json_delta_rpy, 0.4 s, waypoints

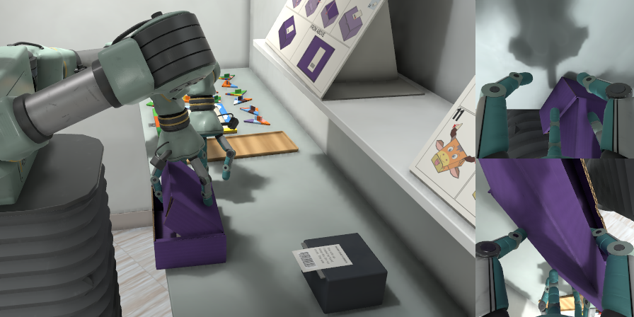R 409 4 855, 17 -2 -98, -48 87 -10, 97, tips 0 -57 147, 49 28 147, -50 26 147. L 454 135 821, 0 -37 -93, 86 -47 19, 80, tips 0 48 147, 41 -24 147, -42 -24 147. Base. Camera 350 -920 1386, 15 88 -44, 99 -16 1

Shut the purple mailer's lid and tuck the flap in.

{"right": {"position": {"x": -2.2, "y": -0.3, "z": -6.3}, "rotation": {"roll": 0.8, "pitch": 1.5, "yaw": -0.2}, "grip": 0.57, "thumb": {"thumb_x": 0.0, "thumb_y": 8.0, "thumb_z": 0.0}, "index": {"index_x": -6.0, "index_y": -2.0, "index_z": 0.0}, "middle": {"middle_x": 7.0, "middle_y": 5.0, "middle_z": 0.0}}, "left": {"position": {"x": -37.3, "y": -6.1, "z": 21.7}, "rotation": {"roll": -0.3, "pitch": 0.2, "yaw": 0.0}, "grip": 0.57, "thumb": {"thumb_x": 0.0, "thumb_y": -0.1, "thumb_z": 0.2}, "index": {"index_x": 0.3, "index_y": -0.3, "index_z": 0.0}, "middle": {"middle_x": 0.1, "middle_y": 0.0, "middle_z": 0.1}}, "base": {"forward": 0.4, "left": 0.1, "turn_left": 0.0}}
